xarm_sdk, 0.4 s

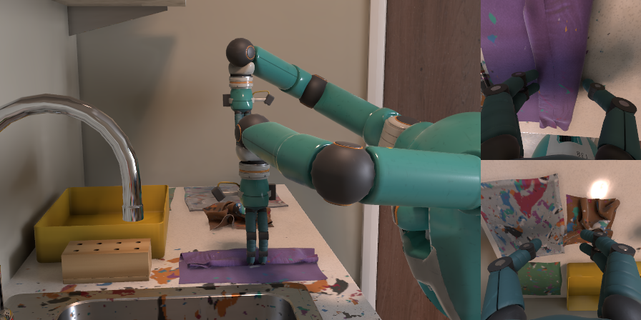R 472 -328 168, -1 0 -100, -1 100 0, 59, tips 0 -39 146, 12 37 147, -12 38 147. L 490 47 19, 1 4 -100, -2 -100 -4, 68, tips 0 43 145, 12 -42 147, -12 -42 147. Base. Camera 637 1159 412, -11 -98 -18, -99 11 -1
right.set_servo_cartesian([471.7, -328.1, 168.1, 179.8, -0.5, -179.7])
right.set_gripper_position(401)
right.move_thumb(0.0, -39.0, 145.6)
right.move_index(11.5, 37.4, 146.6)
right.move_middle(-11.5, 37.7, 146.8)
left.set_servo_cartesian([490.4, 46.8, 19.4, -177.7, -0.4, -1.4])
left.set_gripper_position(455)
left.move_thumb(0.0, 42.9, 145.4)
left.move_index(11.5, -41.7, 146.6)
left.move_middle(-11.5, -41.8, 146.7)
base.move(0.0, 0.0, 0.0)

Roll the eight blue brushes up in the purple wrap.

right.set_servo_cartesian([471.6, -328.1, 168.1, 179.8, -0.5, -179.7])
right.set_gripper_position(405)
right.move_thumb(0.0, -38.8, 145.6)
right.move_middle(-11.5, 38.0, 146.9)
left.set_servo_cartesian([491.2, 44.1, 19.5, -177.8, -0.5, -1.3])
left.set_gripper_position(393)
left.move_thumb(0.0, 36.6, 145.4)
left.move_index(11.5, -36.2, 146.6)
left.move_middle(-11.5, -36.3, 146.8)
base.move(-0.1, 0.2, 0.0)
